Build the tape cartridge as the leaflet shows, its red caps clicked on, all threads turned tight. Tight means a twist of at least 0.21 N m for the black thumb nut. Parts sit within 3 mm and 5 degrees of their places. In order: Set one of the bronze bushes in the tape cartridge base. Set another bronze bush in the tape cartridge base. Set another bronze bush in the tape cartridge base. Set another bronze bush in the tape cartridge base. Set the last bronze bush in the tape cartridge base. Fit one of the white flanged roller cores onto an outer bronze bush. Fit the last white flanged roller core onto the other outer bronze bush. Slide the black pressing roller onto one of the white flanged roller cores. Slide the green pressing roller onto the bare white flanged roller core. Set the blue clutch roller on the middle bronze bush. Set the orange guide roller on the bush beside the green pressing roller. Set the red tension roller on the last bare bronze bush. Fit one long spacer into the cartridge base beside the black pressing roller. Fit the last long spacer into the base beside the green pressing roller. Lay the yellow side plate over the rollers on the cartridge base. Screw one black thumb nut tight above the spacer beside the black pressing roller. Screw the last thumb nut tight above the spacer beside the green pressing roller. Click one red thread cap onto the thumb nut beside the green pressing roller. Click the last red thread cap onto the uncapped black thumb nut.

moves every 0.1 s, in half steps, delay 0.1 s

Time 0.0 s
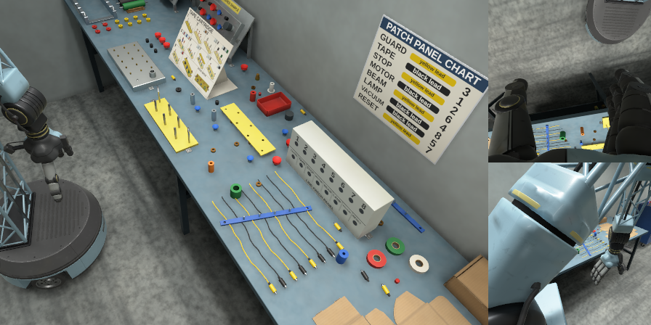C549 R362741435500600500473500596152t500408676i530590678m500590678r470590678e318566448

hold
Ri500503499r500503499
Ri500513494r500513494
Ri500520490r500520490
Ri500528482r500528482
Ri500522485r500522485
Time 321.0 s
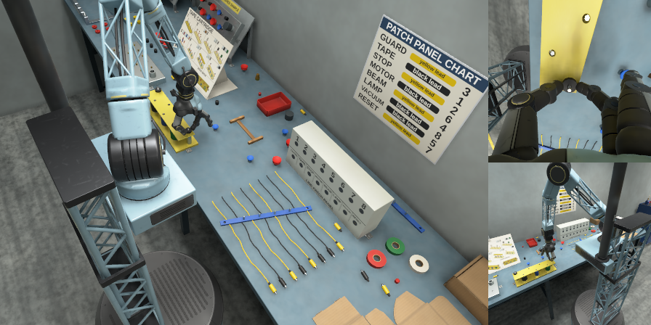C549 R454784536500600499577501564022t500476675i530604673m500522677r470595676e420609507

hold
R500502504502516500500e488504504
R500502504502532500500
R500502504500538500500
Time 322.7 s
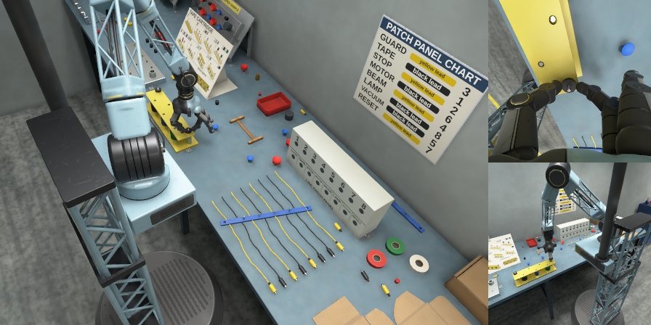C549 R454784537500600500597500526025t500474676i530605673m500522678r470595676e412611507

R502494498500394500500t500495500i500503498m500505500r500504498
R500492498500386500500t500494500i500509494m500506501r500515492
R500494500500380500500i500509494r500517491
R502498500500378500500t500497500i500509494r500516490e558486493
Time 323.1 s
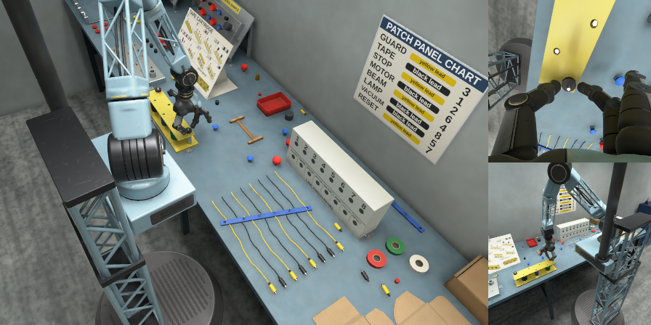C549 R454783537501600500566500575030t500472676i530606672m500525677r470597675e422607505

R500500500500378502500t500499500i500506495r500515490
R500500498498378502500i500506495m500501500r500513490
R502500500500378500500i500508493
R500504500500378500500i500508493
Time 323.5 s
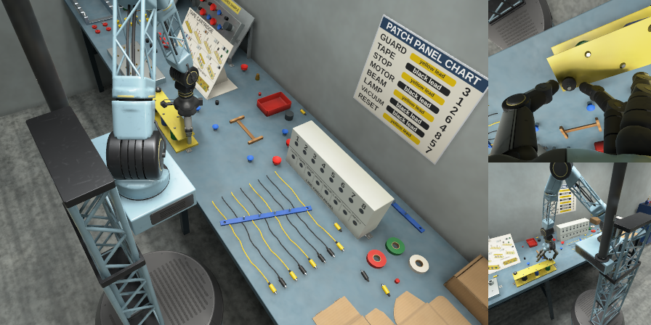C549 R454782537500600500473500596037t500468676i530616664m500529678r470621661e434605504

R500508500500378500500i500506495r500504497
R500510500500378500500r500503497e544506503
R502508498500410500500t500501500m500498500e532504503
R500502498500458500500t500504499i500498502m500493498r500499501e516502500
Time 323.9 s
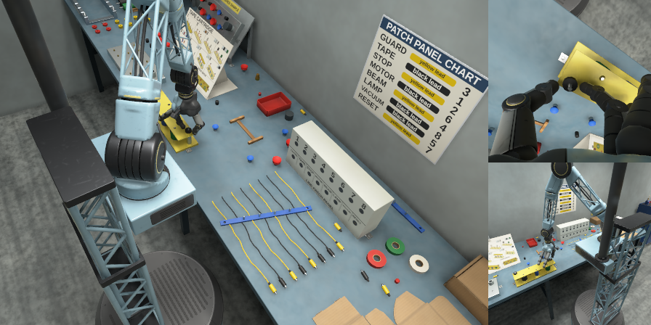C549 R454784537501600500408501540038t500468676i530625657m500529678r470623658e444605503

R500500500500490500500t500502500i500500499m500498500r500501499
Rt500504500m500497500
Rt500504501i500501499m500502501
Rt500504500
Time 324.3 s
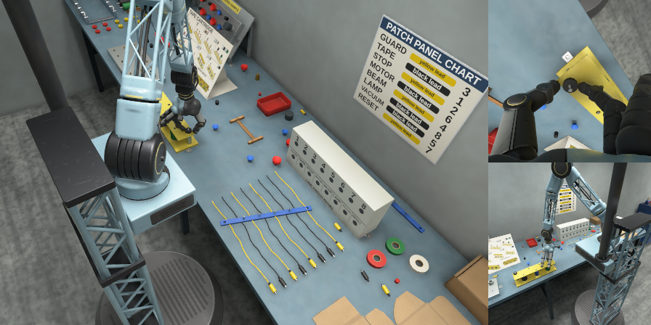C549 R454784537501600500402501522033t500470676i530622660m500526678r470624658e446605503

Rt500505500
Rt500505500
Rt500505500
Rt500502499m500496499
Rt500510496i500499501m500483494r500495504
Rt500519492i500496504m500469488r500493506
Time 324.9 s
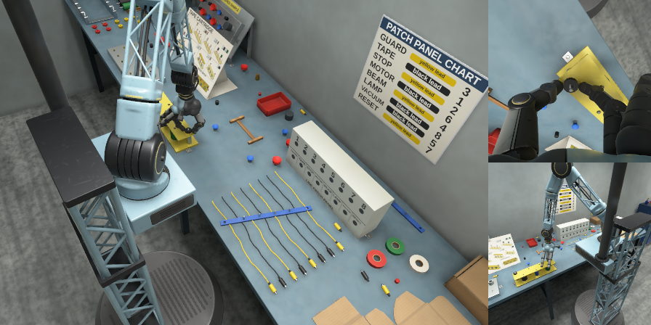C549 R455784537501600500402501522028t500476676i530623659m500527678r470625657e446605503

Rt500524489i500492506m500463483r500493506
Ri500491507m500465484r500492506
Rt500525489i500492506r500492506
Ri500492505m500465484r500492506
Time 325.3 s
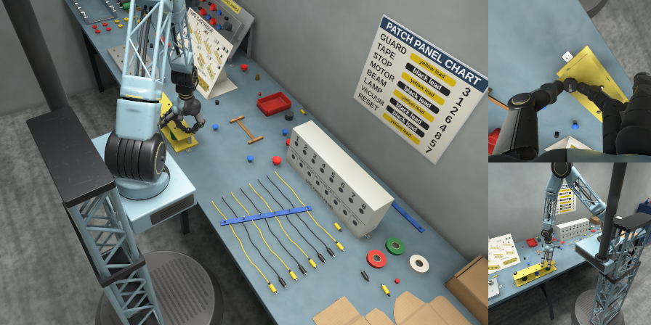C549 R454784537501600500403501522022t500477675i530616665m500523677r470617663e446605504

Ri500492505r500492505
Ri500492505r500492505
Ri500492505r500492505
R498500498500508502500i500493504r500492505
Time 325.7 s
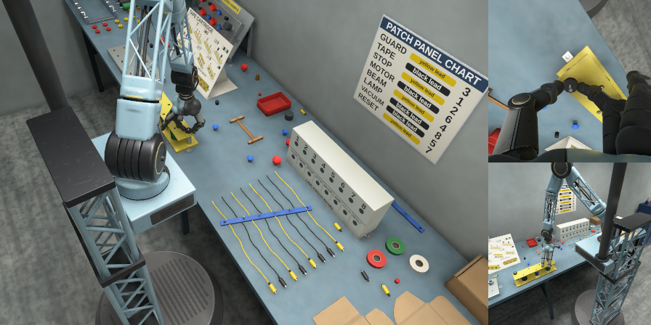C549 R455784537501600500403501522022t500478675i530606671m500523677r470607670e446605504

R498500496500518502500r500492504
R496500496500530500500
R496500498500540500500t500524490i500498501
R496500498500548500500i500498501r500496501
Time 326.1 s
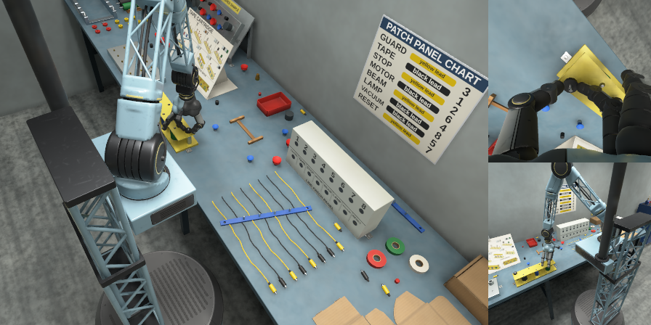C549 R455784537500600500406500534022t500478675i530600674m500523677r470598675e446605504

R498500498500550500500
R498500500500548500500e474502504
R500502502500546500500
R498502500500544500500
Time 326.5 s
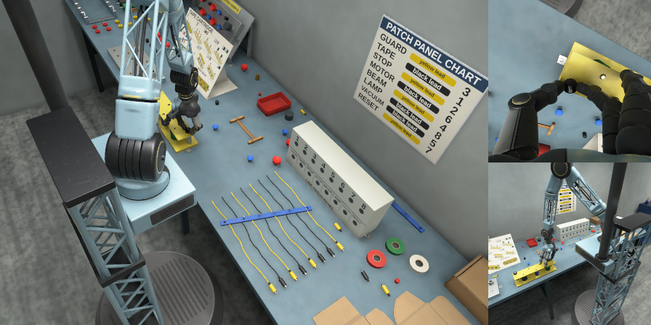C549 R454784536500600500422500563021t500478675i530598675m500522677r470594676e442605504

R498502500500540500500
R498502500500530500500
hold
hold
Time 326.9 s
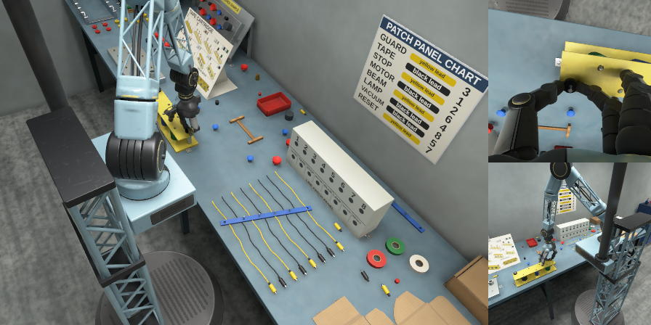C549 R454784536501600500440501580021t500478675i530598675m500523677r470594676e439605504

Rt500523490i500499500m500467485
R498498500t500511496m500483494
R498496500t500499500i500501500m500499500
Ri500501500m500501500
hold
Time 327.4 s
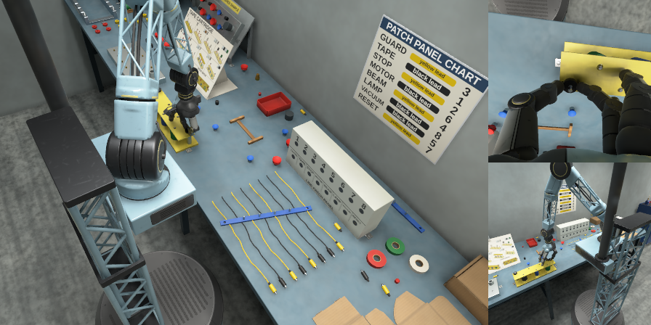C549 R454784536501600500441501581023t500477675i530598675m500523677r470594676e438605504

Rt500500499
Rt500498500i500503498m500501500r500504498
Rt500494500i500506497m500505500r500507497
Rt500491500i500514491m500508500r500515492
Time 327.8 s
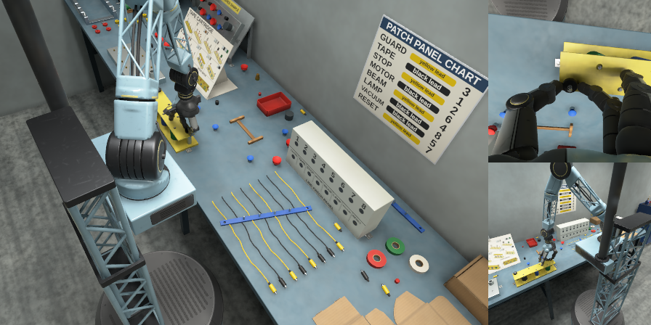C549 R454784536501600500442500582028t500474675i530599675m500525678r470595675e438605504

Ri500516490m500506500r500521488
Rt500496500i500514490m500502500
R502498500i500513490r500513491
R502490500i500509492r500509493
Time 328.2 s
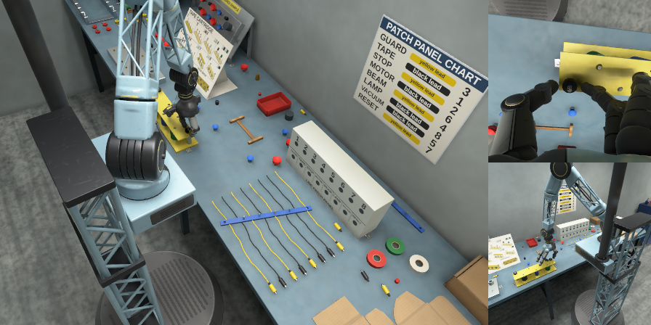C549 R454784536500600500442500582041t500467675i530615665m500532678r470614665e438605504

R500480500i500507494r500507494
R500466500r500505496
R500454500
R500450500
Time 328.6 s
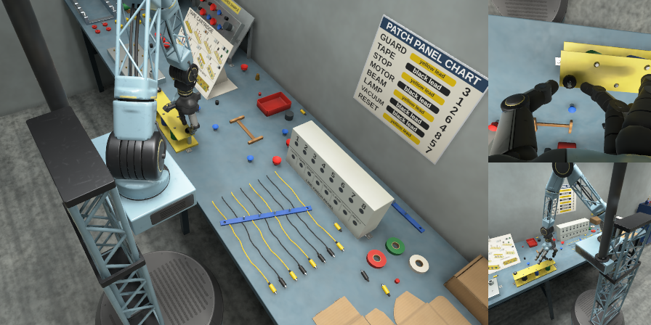C549 R454779537500600500442500582041t500467675i530624657m500531678r470624657e437602501

R500454498
R500472500
R500490500
hold
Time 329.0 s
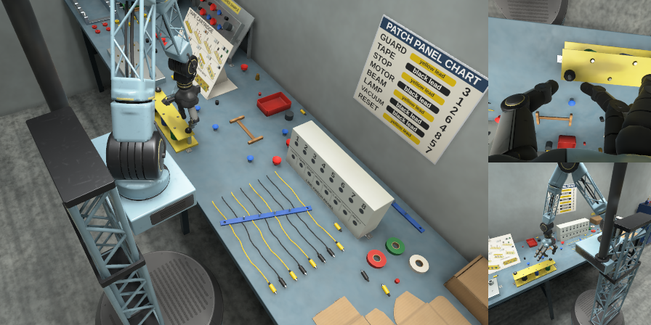C549 R454771536500600500442500582041t500467675i530625657m500531678r470625657e435596494

hold
Rt500500501m500501501
Rt500491504m500509503
Rt500474506m500528505
Rt500453503m500546502
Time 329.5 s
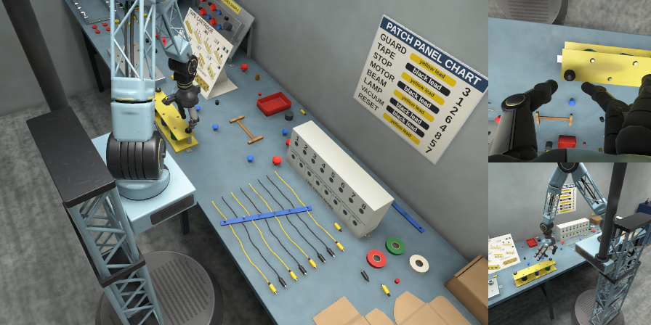C549 R454771537500600500442500582049t500463678i530625657m500535680r470625657e434597494

Rt500449498m500548498
Rt500464496m500535495
Rt500481495
Rt500490496
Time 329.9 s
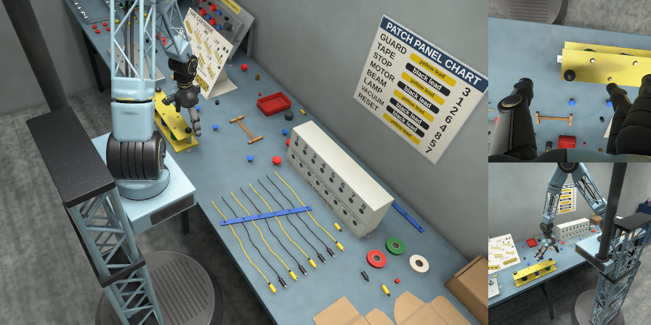C549 R454771537500600500442500582149t500414679i530625657m500586679r470625657e434597494

hold
R502498498t500498499m500499500
R510496492500504500500t500504499m500495500
R522492482500508500500t500508500m500492500
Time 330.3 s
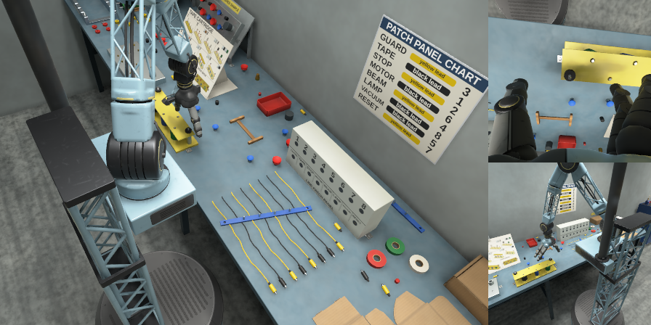C549 R454771536500600500442500582152t500409676i530625657m500589678r470625657e434596494

R543486469500514500500t500510499m500490499
R559482455500520500500t500510499m500490499e526482474
R579480441500528500500t500509499m500489499e535480469
R591478430500534500500t500507500m500489500e545478463
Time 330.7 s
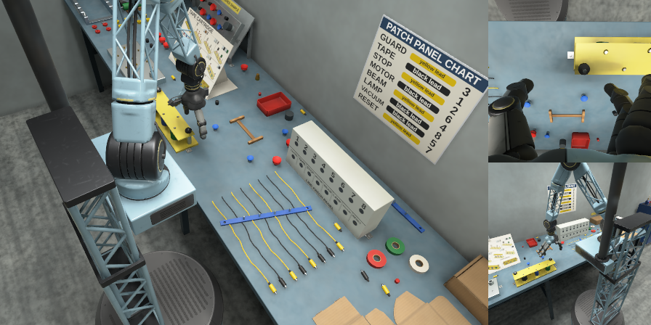C549 R462769531500600500450500587136t500419676i530625657m500578678r470625657e438594490

R601476424500536500500t500506500m500489500e551478459
R605476420500536500500t500506500m500489500e549480459
R605478420498538500500t500507499m500489500e547484461
R605478420498538500500t500508499m500489500e545486465
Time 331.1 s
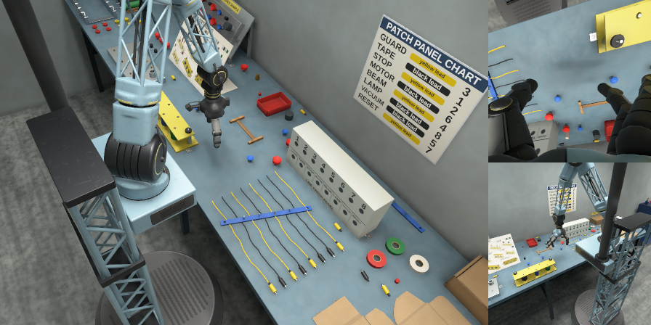C549 R484763513500600501477499597112t500428676i530625657m500563678r470625657e449589482

R605478420498536498500t500508500m500488501
R605478420498536498500t500509500m500488500
R603480420498538498500t500509500m500488495
R605480422500538500500t500509500m500488490
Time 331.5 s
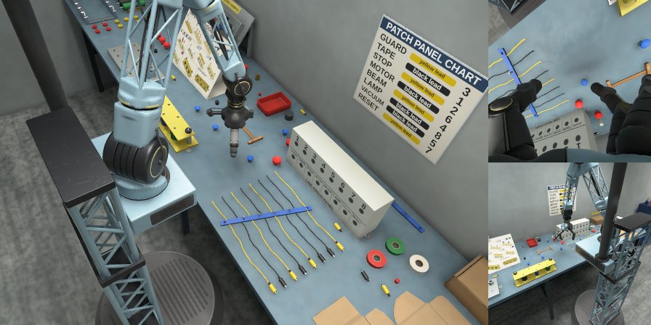C549 R505759496500600500503500600090t500436676i530625657m500550678r470625657e458586474

R605480420500538500500t500509500m500489485
R605480420498538498500t500509500m500490486e536504487
R603480422498536498500t500510499m500490491e534508493
R603480422498536498500t500510494m500490496e540510495
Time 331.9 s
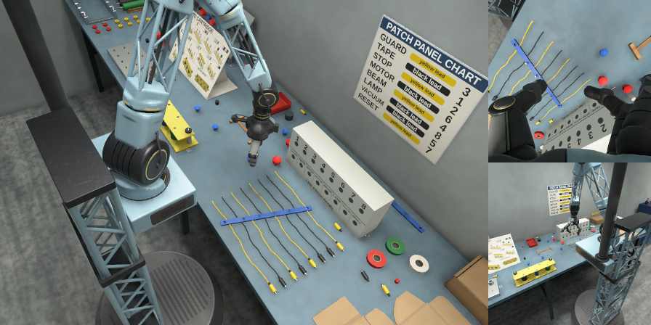C549 R526755479500600500530500595065t500446676i530625657m500534662r470625657e468586468

R605480420498538500500t500511489m500494499e546512495
R605480420498538500500t500511485m500495500e548516497
R605482422500536498500t500511487m500495500e550520497
R605482420500536498500t500510491
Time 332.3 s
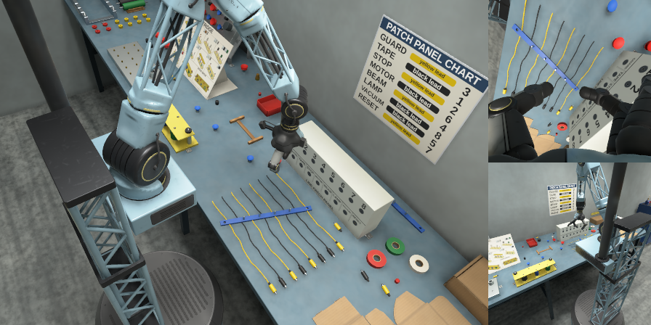C549 R548750463500600500555500584043t500460664i530625657m500527660r470625657e477588466

R606482418498538498500t500508496
R605482420498538498500t500507499
R603488422500538498500t500506501
R603494420500536500500t500503501e574542501
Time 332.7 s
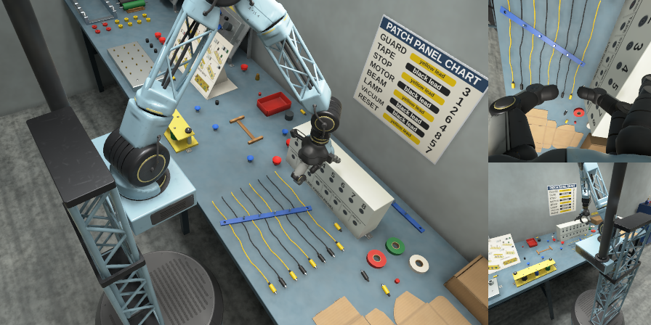C549 R569747446500600500575500566030t500470657i530625657m500523660r470625657e489594465

R606500418500536500500t500503499i500498501m500496498r500499501e578550501
R605502422500538498500t500501500i500501500m500500501r500500499e580552495
R605502420500538498500i500501500m500499500e580554487
R605502420500538498500t500503499i500498502m500496498r500498501e580558483
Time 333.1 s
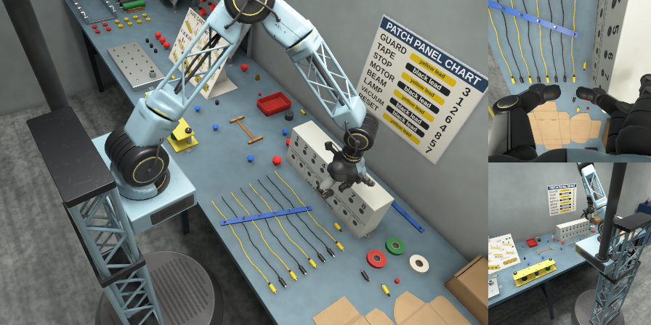C549 R591746429500600500590500544025t500473657i530624657m500522660r470623658e506604464

R603506420500536498500t500502500i500500501m500501500r500505496e580564479
R601514424500536498500r500505496
R593540428500534498500i500503497r500505496
R585570434500530498500r500503497
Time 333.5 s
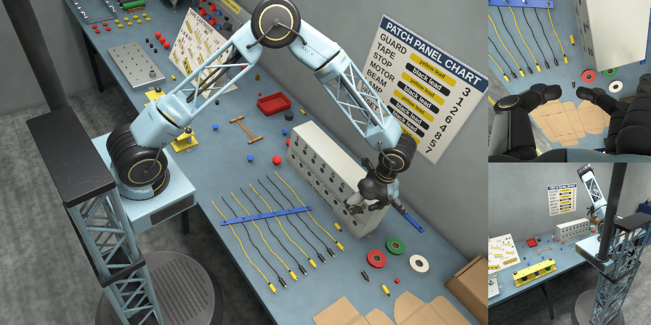C549 R612748413499600500598501519024t500475657i530623658m500522660r470623658e523617460

R581586439500528498500r500501499
R581586441500528498500e577602463
R579586439500530496500r500503497e573606459
R579588437500530496500r500503498
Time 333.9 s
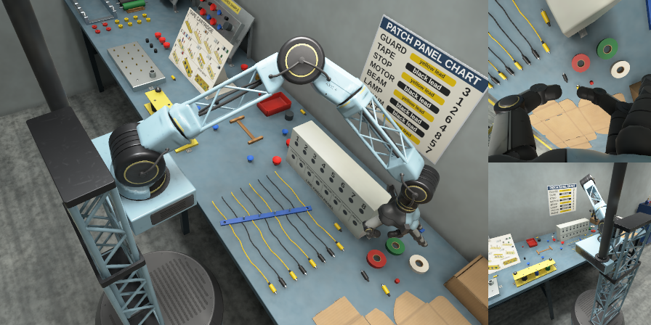C549 R629765399499600500600501498024t500475658i530624657m500523660r470623659e540637452

R581586437500528496500
R579586439500528498500r500501499
R573580447500526498500
R561574455500522496500
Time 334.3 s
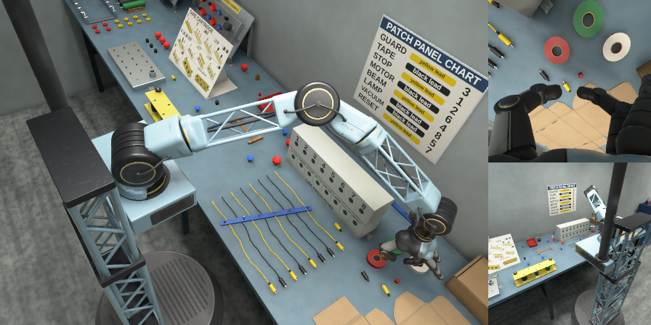C549 R645783386498600500597502477024t500475658i530624657m500523660r470625657e553661439

R537562473
R512552490500504496500e510544488
R502530502
R500512506
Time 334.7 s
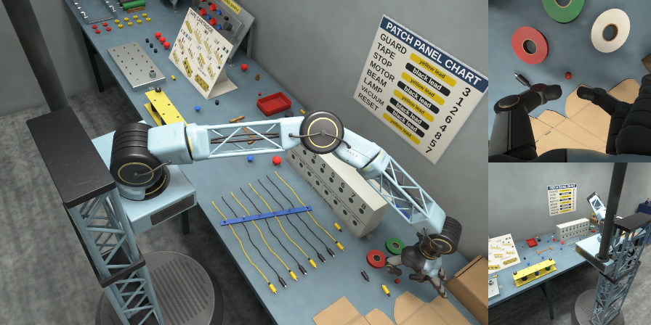C549 R651795381499600500595501469024t500475658i530624657m500523660r470625657e558677430

hold
hold
hold
hold
hold
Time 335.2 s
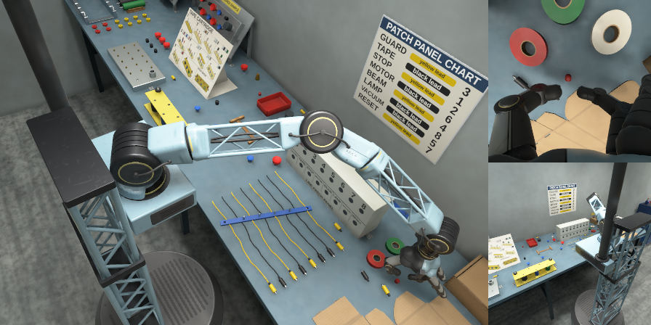C549 R651795382500600500595500469024t500475658i530624657m500523660r470624657e558678431

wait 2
R500502500500494500500
R498506500500488500500
R498522500500488500500
R498536500
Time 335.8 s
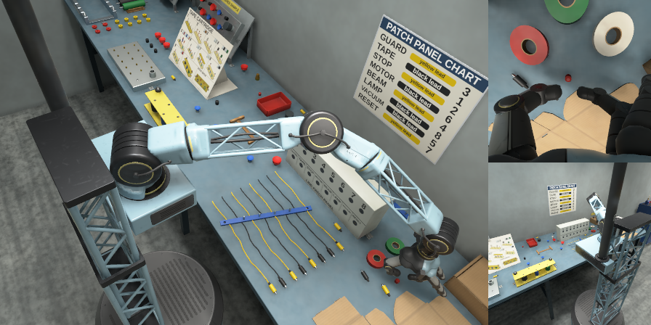C549 R651796382500600500597500474024t500475658i530624657m500523660r470624657e558678431

R498552500
R500558500500498500500t500502500m500499500
R500546500t500505500m500495500
R500528500
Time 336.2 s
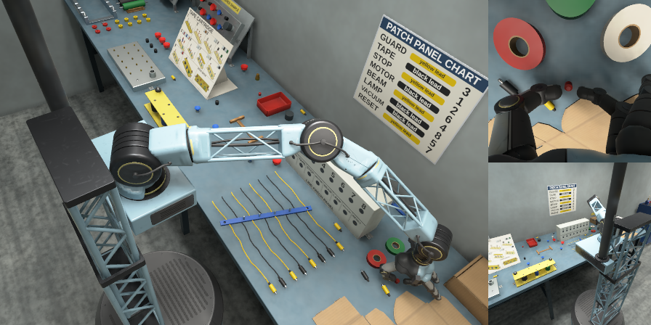C549 R651805382500600500597500476024t500475658i530624657m500523660r470624657e559684429

Rt500504500m500495500
Rt500503500m500495500
Rt500503500
Rm500496500
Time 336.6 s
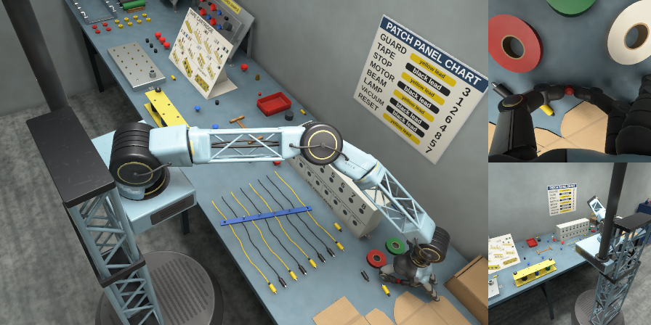C549 R651809382500600500597500477013t500480657i530624657m500516660r470625657e560686428

Rt500499500m500499500
Rt500501499i500495504m500496498r500496503
R498504500i500493506r500493506
Rt500503499i500493506m500495498r500493506
Ri500492506r500492506
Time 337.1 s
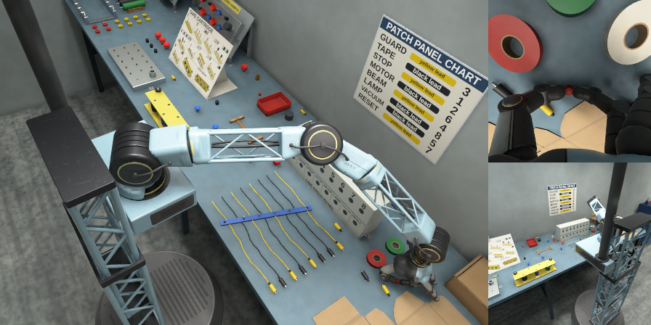C549 R651809382500600500597500477011t500480657i530621660m500515659r470623658e560686428

Ri500492506r500492506
R498500500
R498500502i500492506r500492506
R498498502
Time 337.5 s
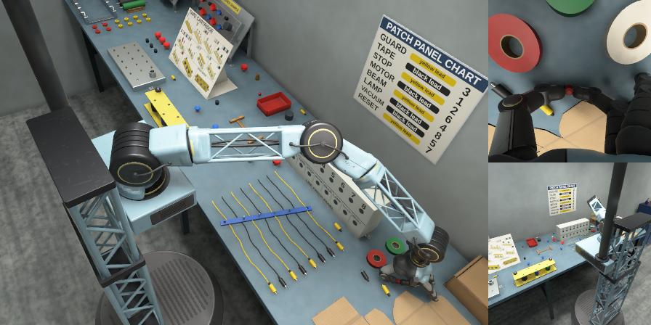C549 R651809381502600500597498477011t500481657i530616664m500515660r470620661e560685429

R498496500i500492505r500492506
R496492500i500492505r500492506
R496488500i500492505r500492505
R498472502i500492505r500492505e500492506
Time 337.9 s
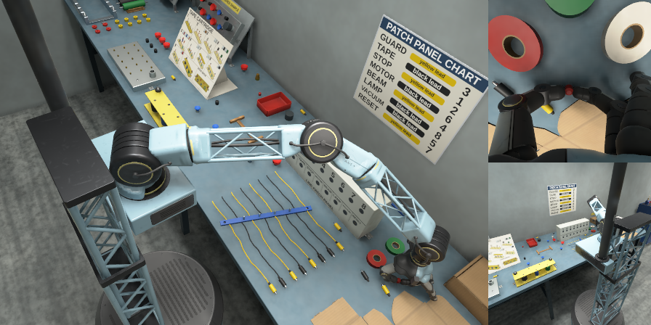C549 R651807381501600500597499477011t500481657i530610668m500515660r470615665e559684429

R500452500i500493504r500492505
R500428502t500501500i500498501m500498499
R494414504i500503498r500499501
R468410525i500506497r500503499
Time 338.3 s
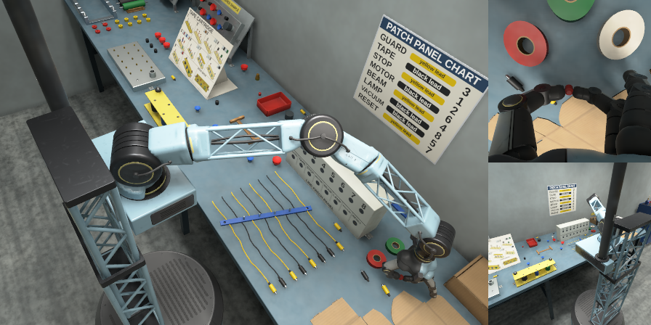C549 R651798382500600500597500477011t500481657i530602673m500515660r470605671e559679430

R437412549i500506497m500497499r500504498e465396573
R419414565e450386587
R413416566498500502500t500502499i500502499r500502498
R413418562m500496499r500501499
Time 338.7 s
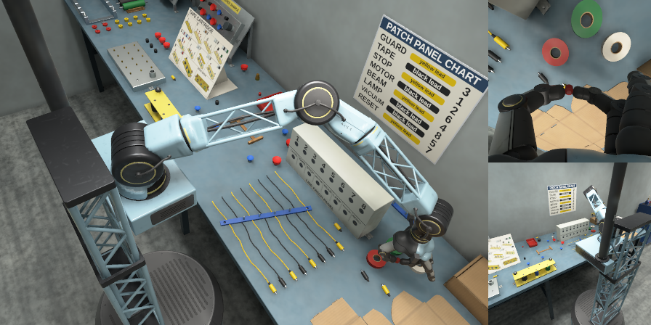C549 R640780390501600500597499477011t500480658i530609669m500515660r470609669e552658443

R413418564t500503499m500496498r500499500
R413418566i500499500m500495498r500496502e427406565
R413418566i500498501r500494504e423412563
R413418566t500503499i500497502r500494503e417414554
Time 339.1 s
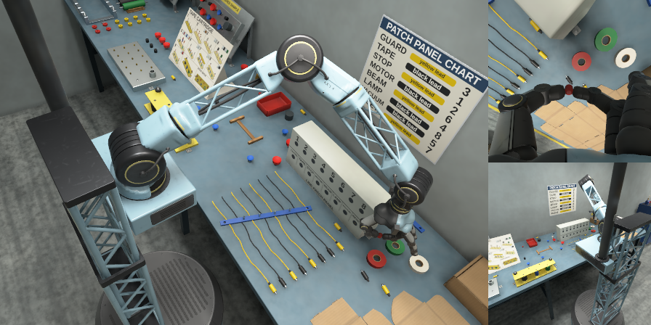C549 R623764403501600500597499477010t500481658i530610669m500515660r470608669e538636457

R413422566i500495503r500495503e411416548
R407444570r500496502e411428546
R399470576e413438546
R394490582i500497501e413446546
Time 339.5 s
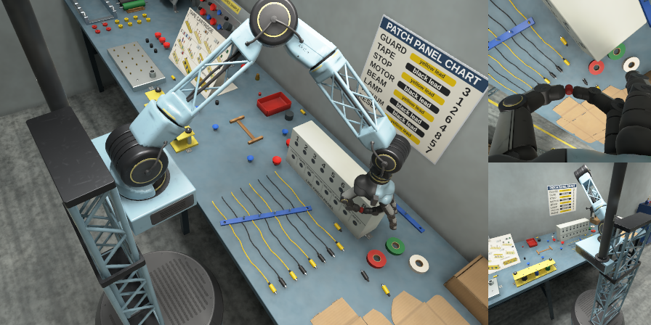C549 R607750415501600500597499477010t500481658i530606671m500515660r470602673e520618467

R392496582e413450542
R391498580i500497501e411454538
R393500580e411458532
R393506580e415464530
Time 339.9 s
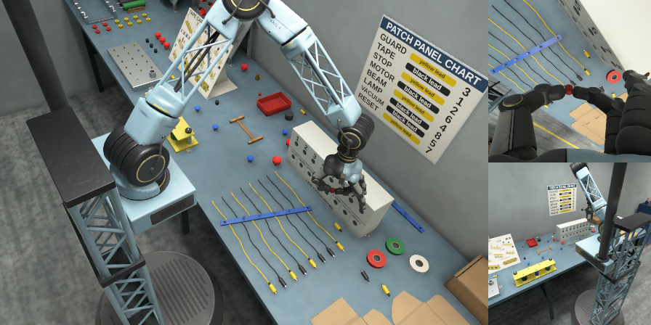C549 R583747434501600500597499477010t500481658i530602673m500515660r470601673e501607476

R395516580e419470527
R395522580500498502500e424476525
R395524580t500502499i500503499m500497498r500503498e426478523
R393524580i500506497r500506497e428480523
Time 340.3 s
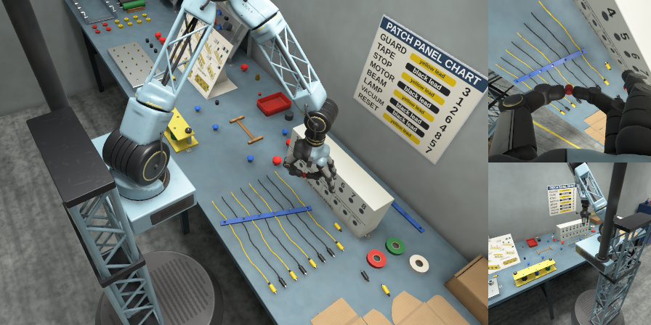C549 R561750451501600500597499477010t500481658i530601673m500515660r470601673e484600481

R393526580i500507496r500507496e430484521
R395526578i500505497r500506497e430488519
R397526578
R395526578i500503498r500503498
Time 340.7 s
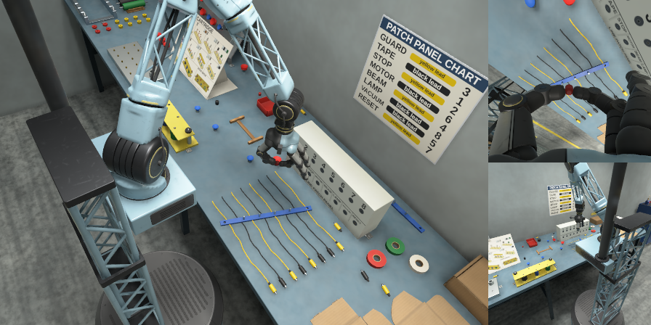C549 R539756468500600500597499477011t500481658i530607670m500515660r470607670e469596486

R395526580
R395526578e430500521
R395526578i500499500m500496498r500499500e430504523
R395528580i500497502m500495498r500498502e430504523
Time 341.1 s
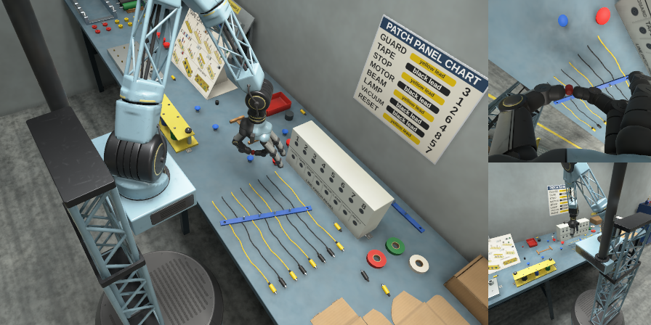C549 R518761484500600499597500477011t500481658i530610668m500515660r470610668e454595490

R393528578t500503499i500496503r500496503e432508521
R395528578i500495503r500494503e430510521
R395526578i500494503m500495498r500496502e430514519
R395526580i500495503r500496502e428516519
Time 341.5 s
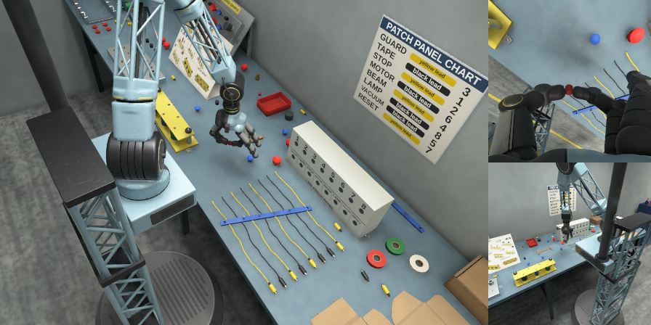C549 R497767501500600499597499477010t500481658i530606670m500515660r470606671e439597495

R395528578i500497502r500497502e426520521
R395530578e424524521
R397530576e424528519
R403528572e428528515
